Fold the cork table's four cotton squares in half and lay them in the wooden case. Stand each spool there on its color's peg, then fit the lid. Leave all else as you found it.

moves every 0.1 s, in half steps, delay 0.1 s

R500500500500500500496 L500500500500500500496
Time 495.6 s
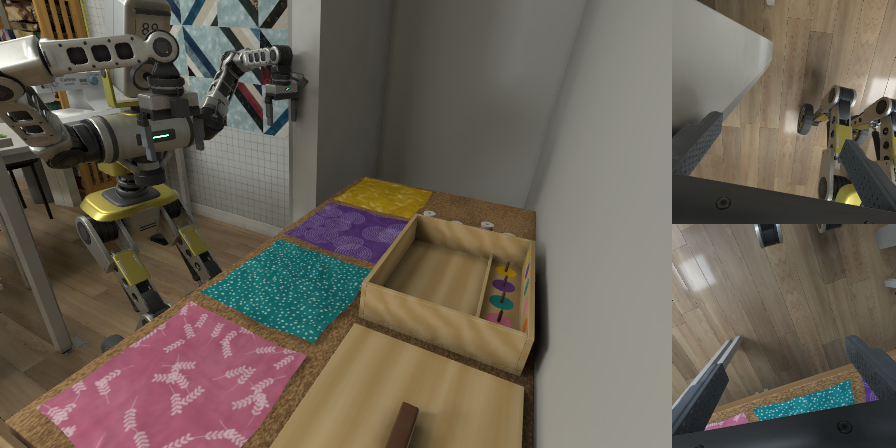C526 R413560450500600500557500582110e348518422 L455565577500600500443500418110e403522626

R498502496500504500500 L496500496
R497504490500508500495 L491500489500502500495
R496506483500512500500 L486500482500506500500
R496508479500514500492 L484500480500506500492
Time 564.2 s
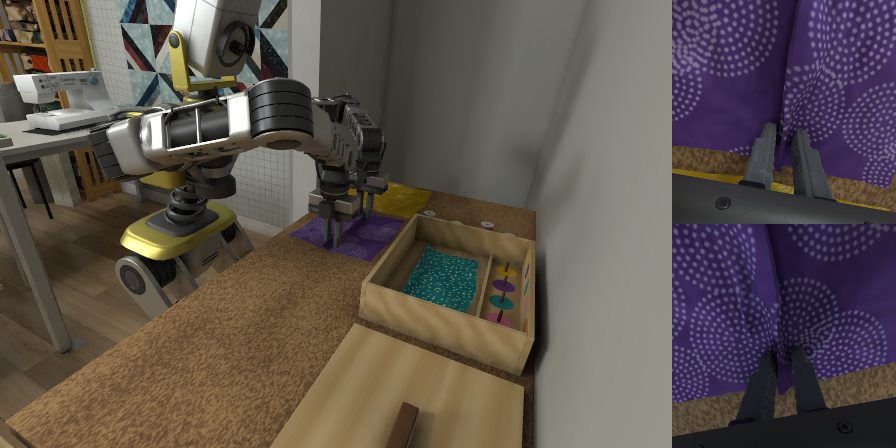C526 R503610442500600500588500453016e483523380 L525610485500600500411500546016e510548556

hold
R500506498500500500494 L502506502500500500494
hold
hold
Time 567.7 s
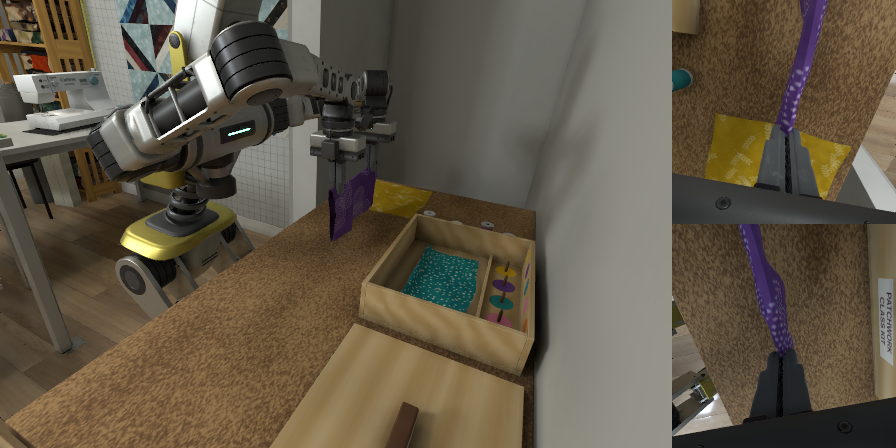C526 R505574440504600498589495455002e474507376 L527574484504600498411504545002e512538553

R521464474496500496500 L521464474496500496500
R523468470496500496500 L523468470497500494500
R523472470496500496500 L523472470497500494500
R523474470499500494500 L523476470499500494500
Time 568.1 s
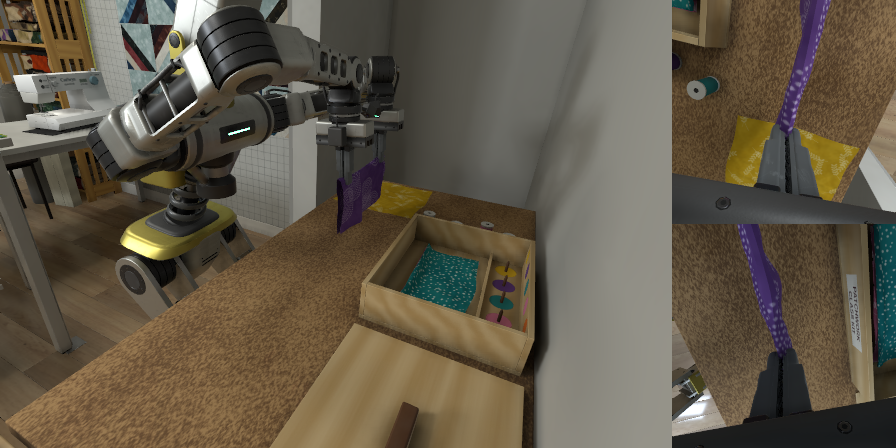C526 R509566434508600495589491455002e471504374 L532566478507600496411508545002e516535548

R521480474499500494500 L521480474499500494500
R519484476496500496500 L519484476498500496500
R516486480 L516488480496500496500
R512490483498500498500 L514490485
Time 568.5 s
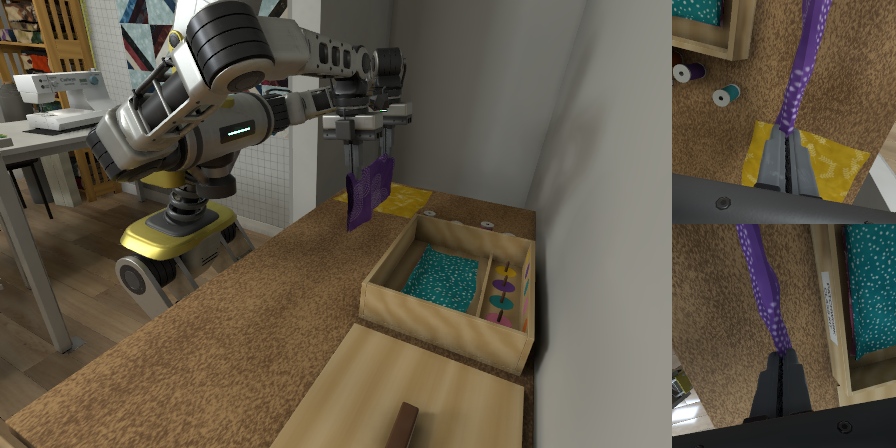C526 R514562428511599494589487455002e469503371 L536562472511599495411512544002e520532543

R507496491 L507494491
hold
R500500500
hold
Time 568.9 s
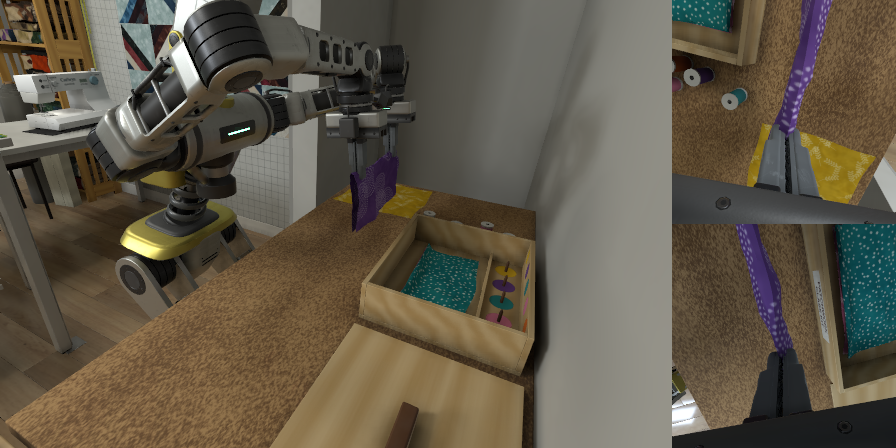C526 R515561427512599493588486455002e468503370 L537561471512599494411513544002e521532541

hold
hold
R505500493500500498500 L505500493500500498500
R510498483 L512498483
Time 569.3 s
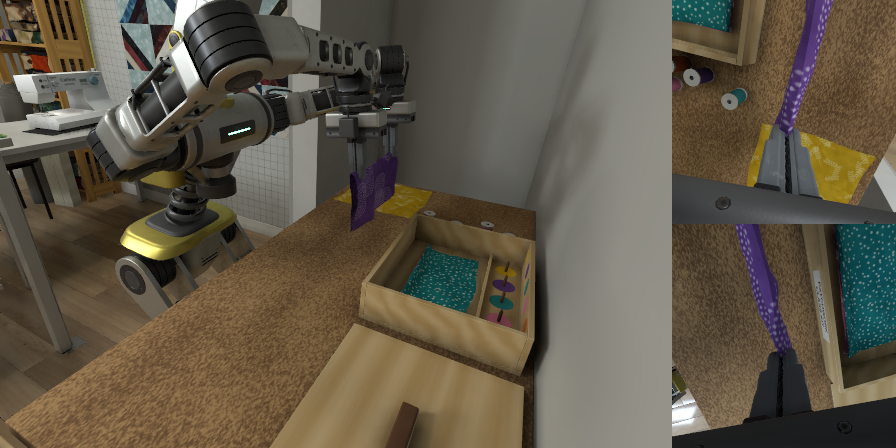C526 R515561427512599493588486455002e468503370 L537561471512599494411513544002e521532541

R515498476500500498500 L517498476498500498500
R519498472 L519498474498500496500
R522496468498500498500 L520496470498500496500
R524496463496500496500 L524496465498500496500
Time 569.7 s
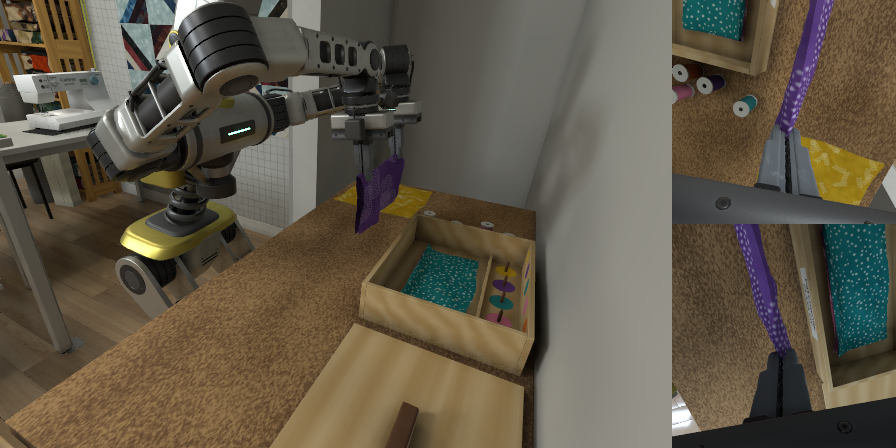C526 R519560421513599493588485455002e468504368 L541561465514599493412516544002e523531537

R527498459496500496500 L527498459498500496500
R531498455498500496500 L531498455496500496500
R536496452498500496500 L536496452496500496500
R538498450497500494500 L538496450497500494500
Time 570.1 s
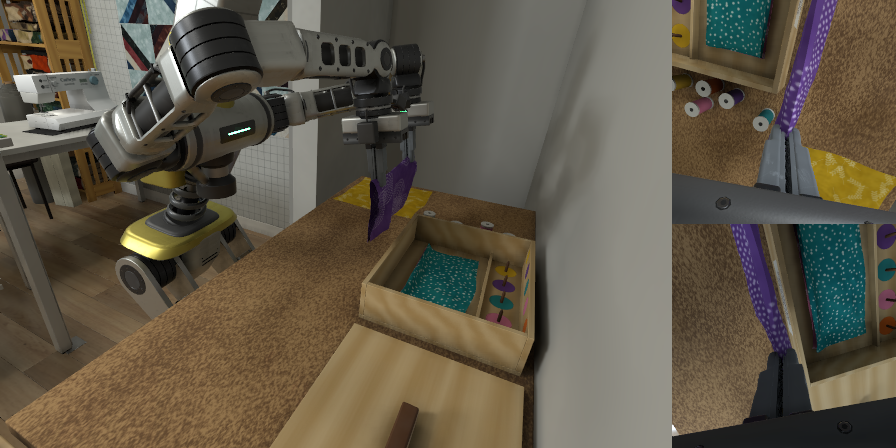C526 R525560412517598492588482456002e466505364 L547560456516598492412518544002e527530529

R540498446497500494500e495504489 L540498446497500494500e511490453
R543498444497500494500 L543500444497500494500e512492449
R545498443497500494500 L545500445497500494500e510492447
R545502443496500496500 L545502443497500494500
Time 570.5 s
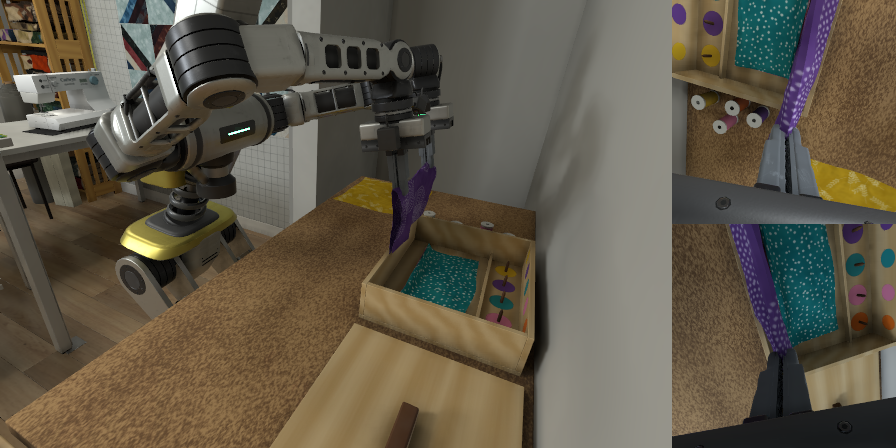C526 R534559400521597490587477456002e466507362 L556559444520597490413523544002e529529518

R545502441496500496500 L547500441497500494500
R547502441497500494500 L547502441499500494500
R547504445 L547504445499500494500
R546506449498500496500 L546506451497500494500
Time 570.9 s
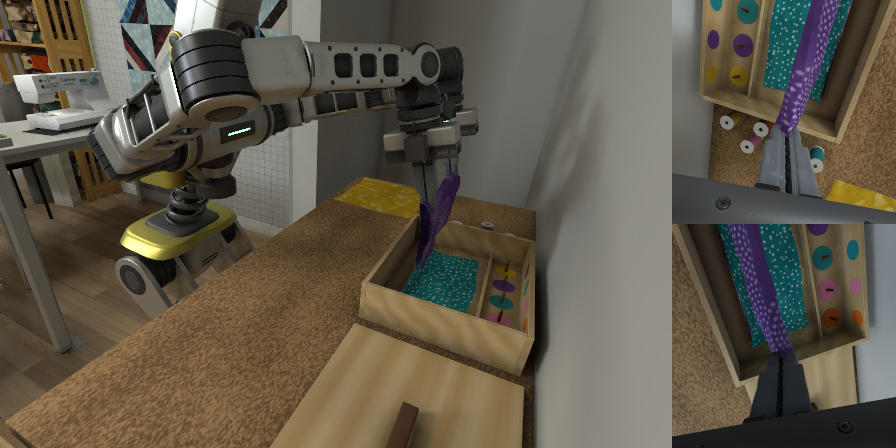C526 R544560388524596488586473457002e467510360 L566560432524596489414527543002e531528505

R545508459496500496500 L545508459
R542510467496500496500 L542510467
R537518474 L537518474498500498500
R533528480 L533528480498500496500
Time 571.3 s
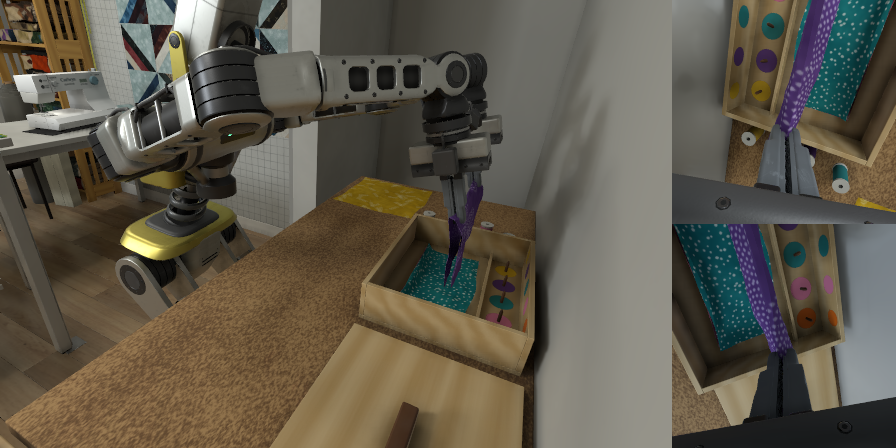C526 R553562379526596486585470457002e471514362 L576562423526596487414529543002e531529494

R528536483498500498500 L528536483
R524540485 L524540485
R519540488500500498500 L519538488498500498500
R517536490 L517536490e501514488
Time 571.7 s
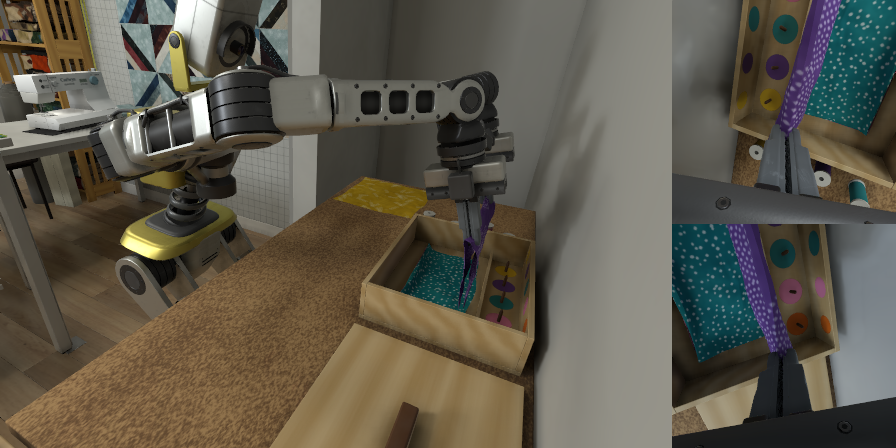C526 R559570376527595486585469457002e474520364 L581570420527595487415530543002e531532488

R515530494 L515530494e501508488
R511524493 L511526495e501508490
R506514497 L504516496
L502504498
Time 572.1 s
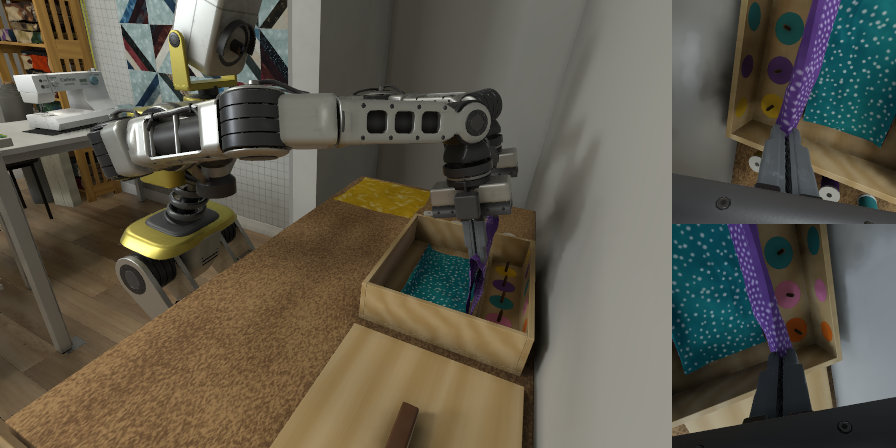C526 R562576374527595486585469457002e476524365 L584576418528595486415531543002e531535486

hold
hold
hold
hold
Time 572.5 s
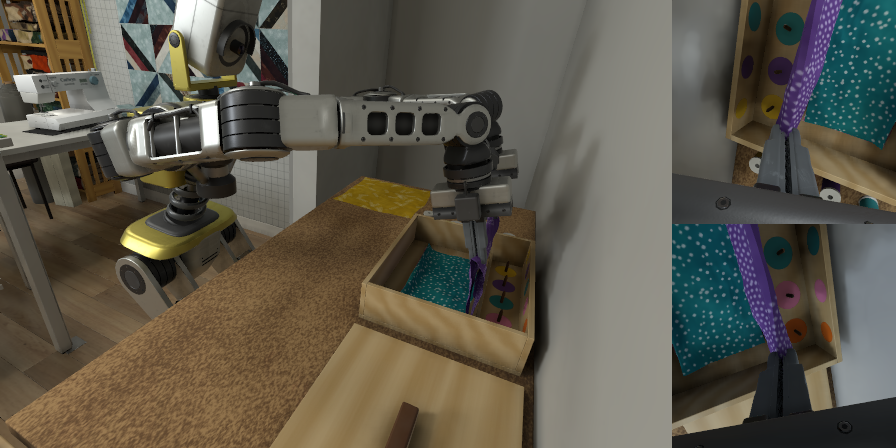C526 R562576374528595486585469457002e477524365 L584576418528595486415531543002e531535486

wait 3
R498506500 L498504500
R498512500500502500500 L498510500
R498518502 L496518502500500502500
R496520504500500502500 L494520501502500502500
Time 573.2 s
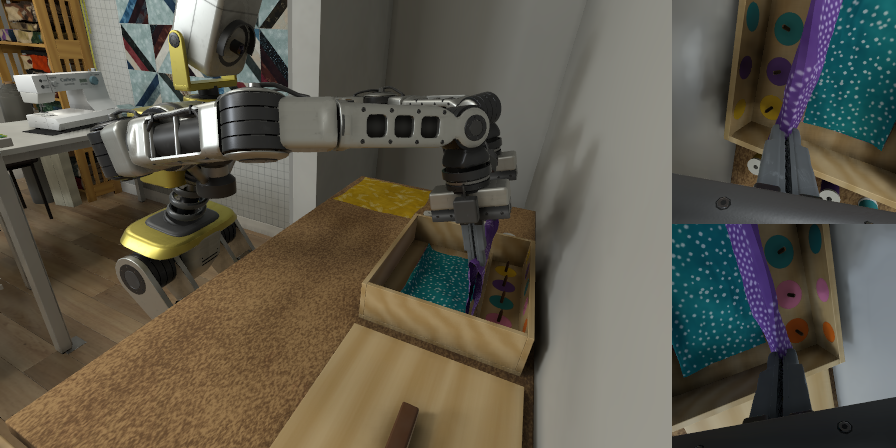C526 R562578374527595486585469457002e476524365 L584578418528595486415531543002e531536486

R492522503502500502500 L492520503502500502500
R487520505504500504500 L487520505502500504500
R481518508504500504500 L483520510501500506500
R476518513501500506500 L476518513503500506500
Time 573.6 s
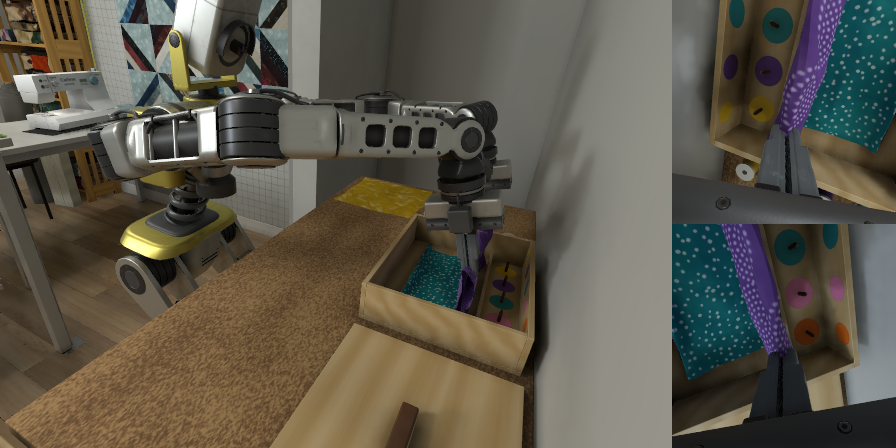C526 R560582375525596488586472456002e476526364 L582582419525596487414528543002e531538487

R474518513501500506500 L474518513503502506500
R477518511503500506500 L477518511503500506500
R479520512503500506500 L479520512504500504500
R479522512504500504500 L479520510504500504500
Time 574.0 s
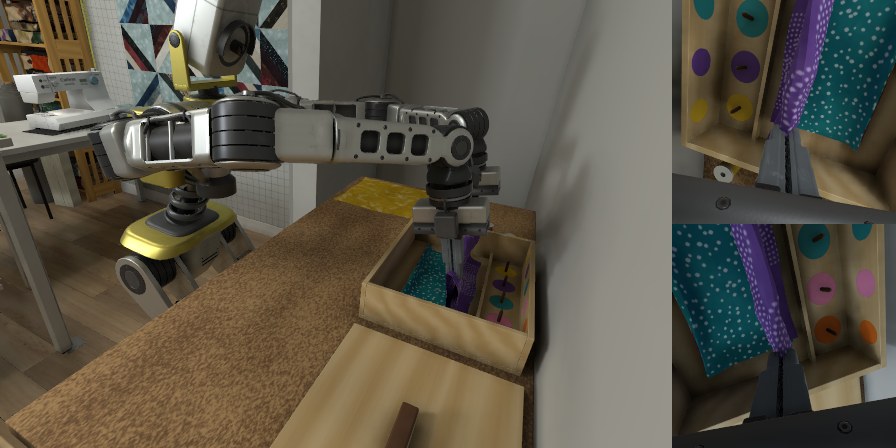C526 R554586378521597489587476456002e475526361 L577586422521597489413523544002e532540491

R479524510504500504500 L481522510501500506500
R481524508504500504500 L481524510501500506500
R483524510502500504500 L481524510504500504500
R483522510502500504500 L481524510504500504500
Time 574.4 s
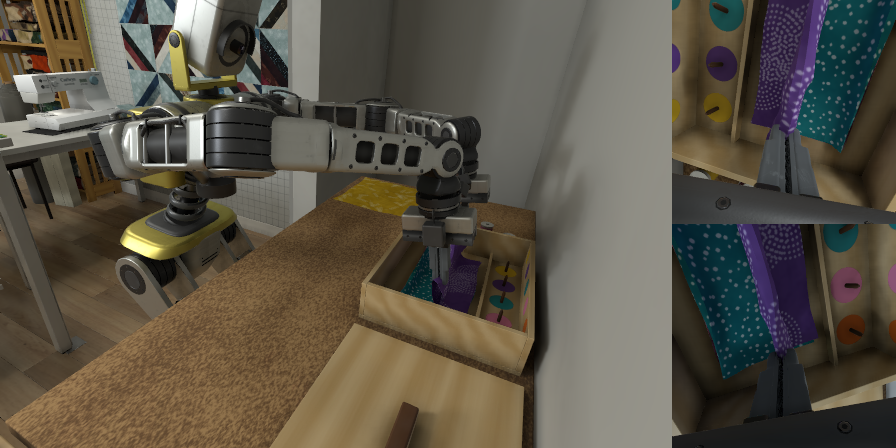C526 R550591380518598491587480455002e474528359 L572591424517598491412519544002e532542494

R481522510504500504500 L481524510502500504500
R481524510504500504500 L481524510502500504500e502504514
R481524510502500504500e498500498 L481522510502500504500
R479522510502500504500 L481520510502500504500
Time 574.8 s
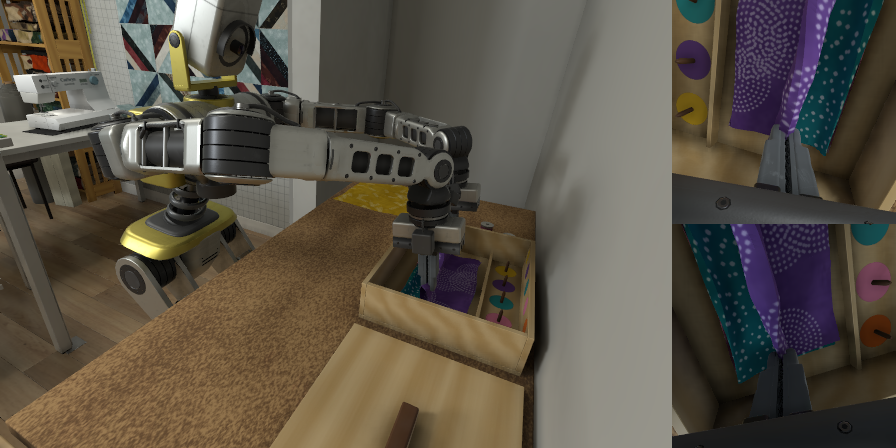C526 R546596382515599493588484455002e473530357 L568596426514599493412516545002e533544496

R479520512502500504500 L481522512502500504500
R479522512502500504500 L479522512504500504500
R481522510502500504500 L481522510
R481520508 L481520510502500502500
